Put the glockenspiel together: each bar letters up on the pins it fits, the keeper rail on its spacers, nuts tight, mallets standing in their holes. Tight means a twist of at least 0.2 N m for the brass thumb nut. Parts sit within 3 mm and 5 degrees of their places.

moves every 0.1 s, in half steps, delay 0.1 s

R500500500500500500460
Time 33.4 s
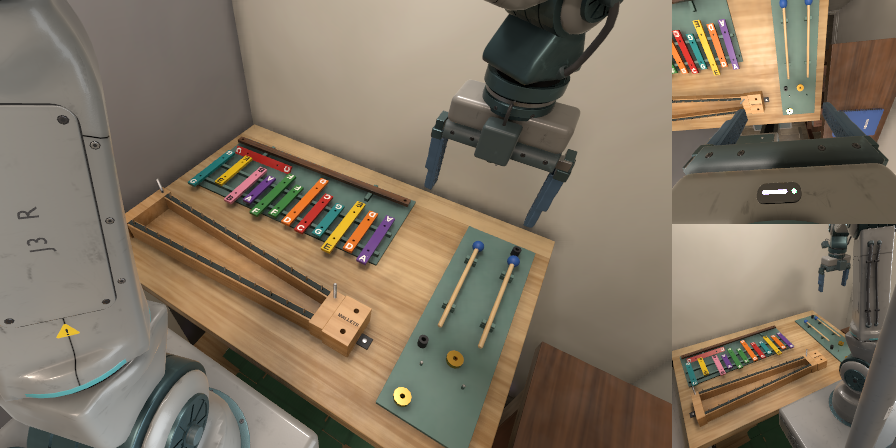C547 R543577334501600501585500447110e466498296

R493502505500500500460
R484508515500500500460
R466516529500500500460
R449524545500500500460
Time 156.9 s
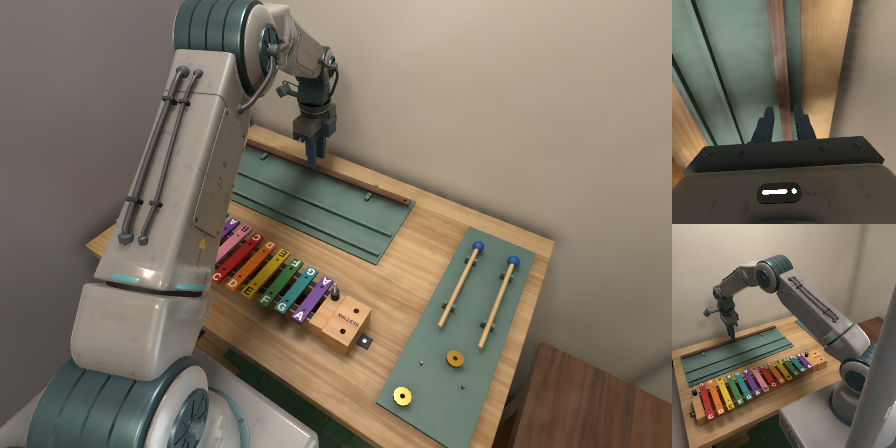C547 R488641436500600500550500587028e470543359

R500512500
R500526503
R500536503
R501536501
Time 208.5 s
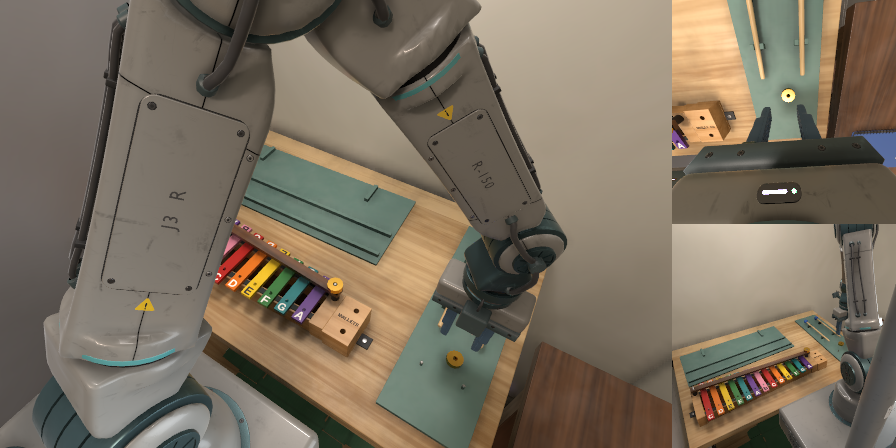C547 R549632316499600500584500446037e488507309

R501550499
R499532501
R500516500
hold
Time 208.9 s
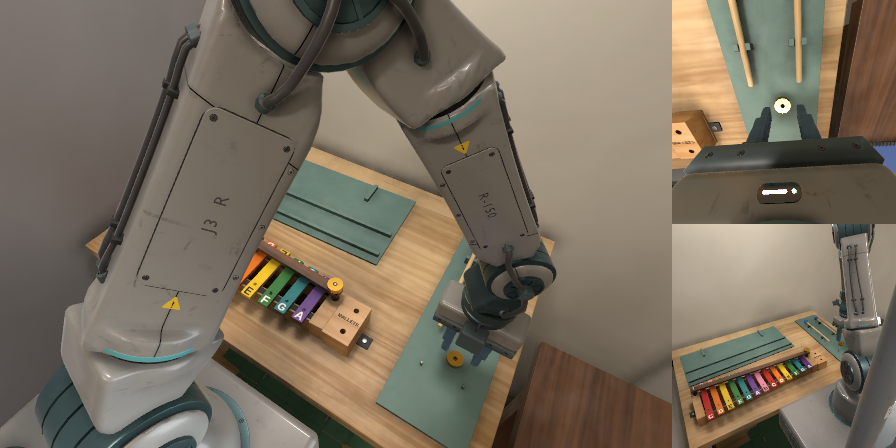C547 R550641316500600500585500447037e496512312

R500502500
hold
hold
hold
R497512500501500501500
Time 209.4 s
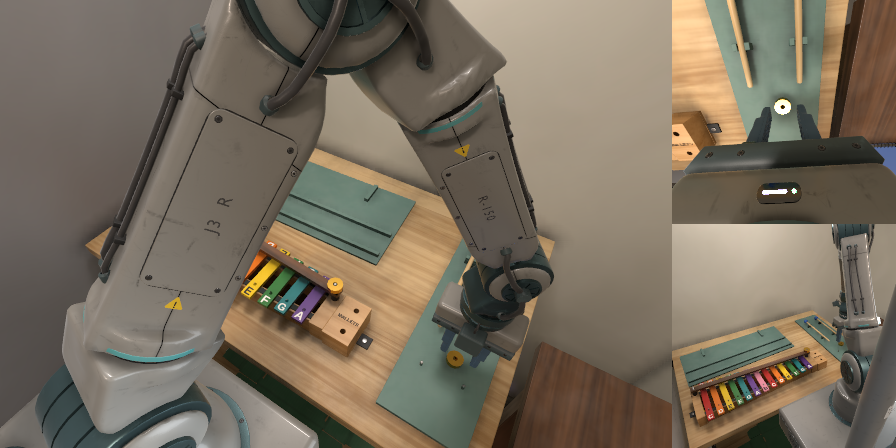C547 R550642316501600500585499447037e497513313

R496526502
R497530500
R497524500500502500500
R500514500
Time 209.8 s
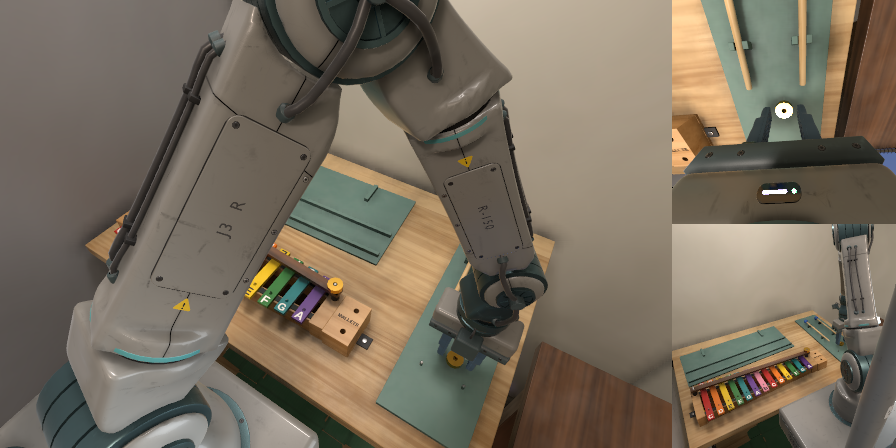C547 R549646316500600500585500447037e500515313

R500508500500500500482
hold
hold
hold
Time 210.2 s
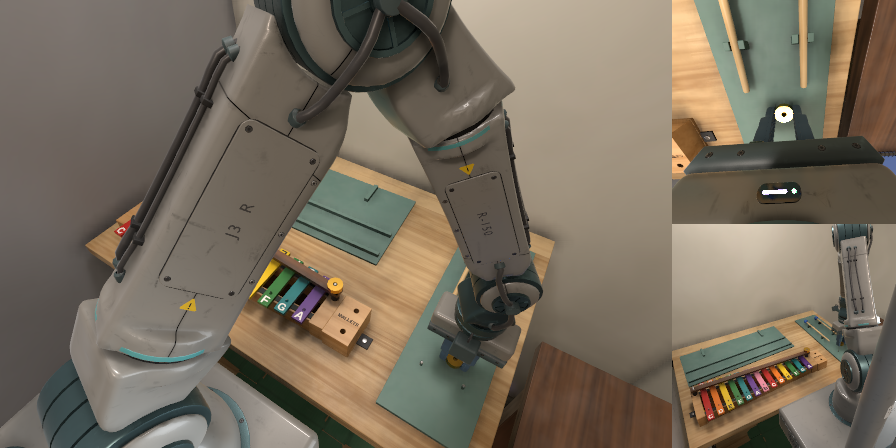C547 R549648316500600500585500447024e501516314

R500498500
R500486500
R500468500
R500440500
R495418503e440462486
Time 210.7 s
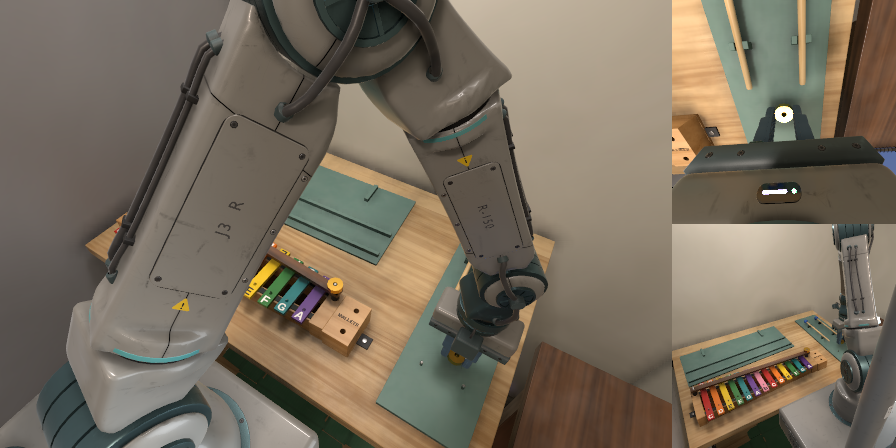C547 R549644316500600500585500447024e499514313

R470416519
R441428539
R415458553
R400486563
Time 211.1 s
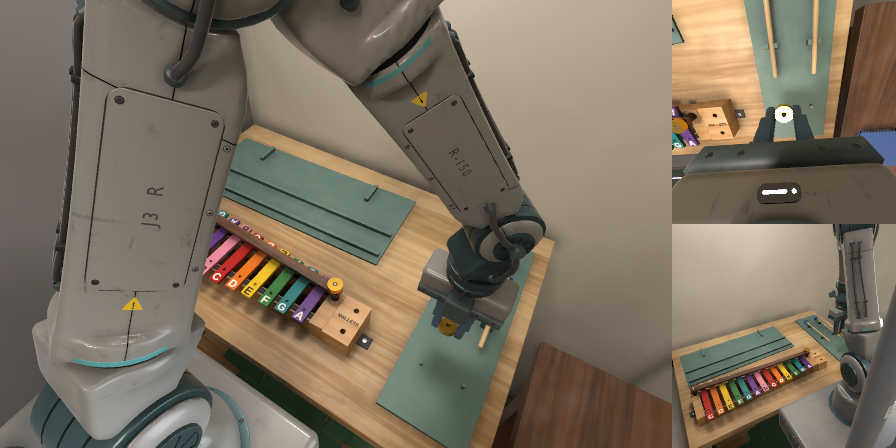C547 R541627322500600501584500446024e484505309

R395500569
R392500570
R393500568
R393500568500500500500
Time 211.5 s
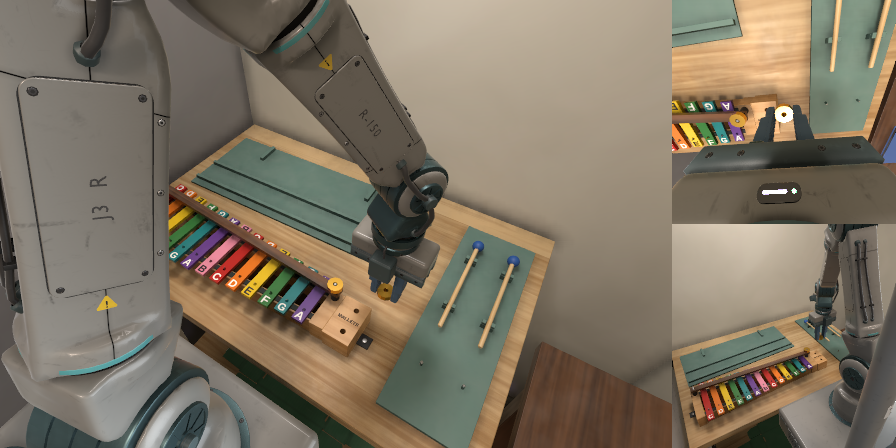C547 R518627336500600500584500446024e470501307

R393500568
R393498568
R395498569
R395500569
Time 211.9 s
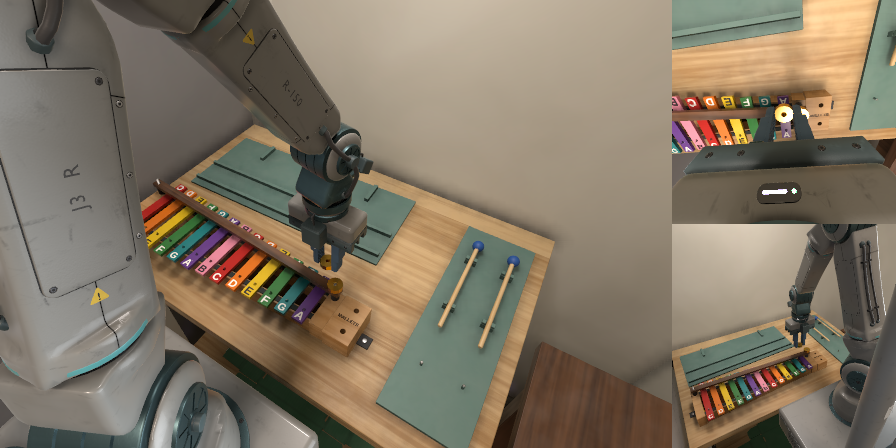C547 R494627351500600500584500446024e461500307

R395500569e456506525
R393500568e453508528
R393500571500500500500e456512528
R395500569e458516529
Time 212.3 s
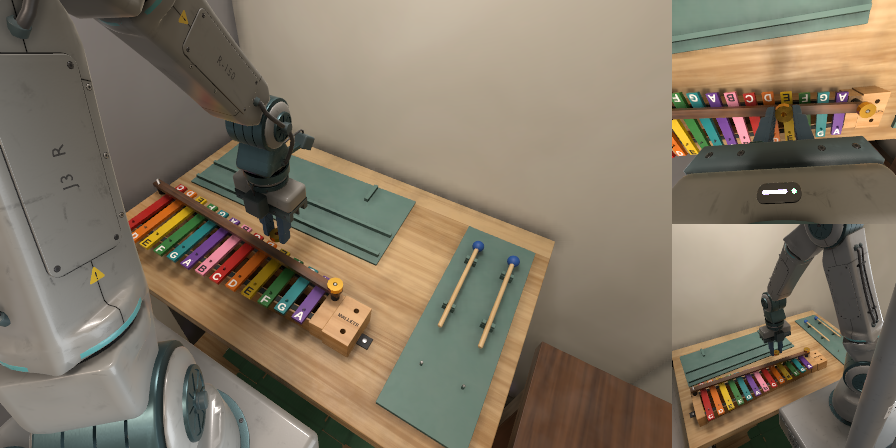C547 R471627365500600500584500446024e452501311

R395498569
R393500568
R393500571
R393500571
